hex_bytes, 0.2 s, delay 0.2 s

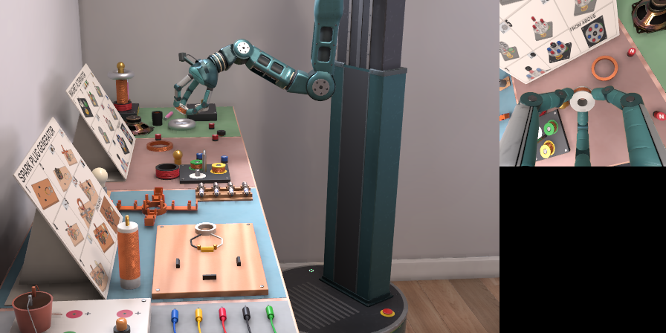R -198 518 2140, -56 83 -7, 63 48 61, 33, tips 0 -25 151, 21 12 151, -21 12 151. Base. Camera 1470, 0 31 95, 100 -1 0

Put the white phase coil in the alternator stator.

800800800800800800E088008008008008008008008008006BC7F68DE
